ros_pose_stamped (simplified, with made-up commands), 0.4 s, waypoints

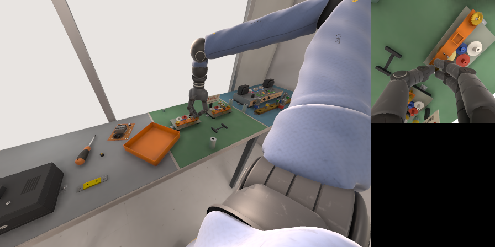R 565 -537 66, 0 -1 -100, 93 37 -1, 0, tips 0 -6 172, 15 10 177, -15 15 177. Base. Head -40 37. Camera 118 -63 487, 61 -51 -60, -65 -76 0
pose: {position: {x: 0.5655, y: -0.5375, z: 0.0662}, orientation: {x: 0.563, y: 0.826, z: -0.007, w: 0.002}}
gripper: {position: 0.0000}
thumb: {thumb_x: 0.0000, thumb_y: -0.0065, thumb_z: 0.1725}
index: {index_x: 0.0152, index_y: 0.0103, index_z: 0.1767}
middle: {middle_x: -0.0152, middle_y: 0.0152, middle_z: 0.1775}
base: {forward: 0.0000, left: 0.0000, turn_left: 0.000}
head: {pan: -0.704, tilt: 0.644}

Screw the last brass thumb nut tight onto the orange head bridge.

pose: {position: {x: 0.5659, y: -0.5374, z: 0.0618}, orientation: {x: 0.684, y: 0.729, z: -0.005, w: 0.003}}
thumb: {thumb_x: 0.0000, thumb_y: 0.0067, thumb_z: 0.1662}
index: {index_x: 0.0152, index_y: -0.0013, index_z: 0.1707}
middle: {middle_x: -0.0152, middle_y: -0.0018, middle_z: 0.1702}
base: {forward: 0.0000, left: -0.0001, turn_left: 0.000}
head: {pan: -0.703, tilt: 0.644}
